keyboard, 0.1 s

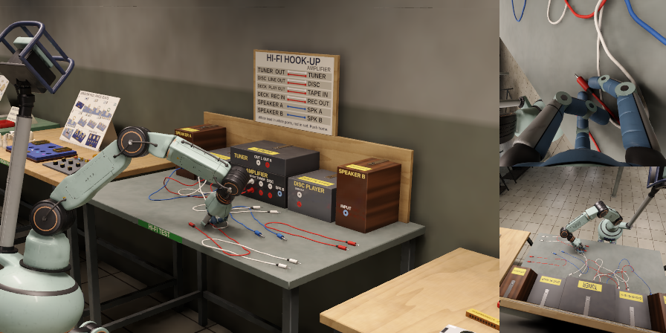R -146 727 2151, -40 71 58, 41 70 -58, 27, tips 0 29 102, 16 9 146, -15 8 146. Base. Camera 745, 0 24 97, 100 0 0

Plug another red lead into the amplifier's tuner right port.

> z24
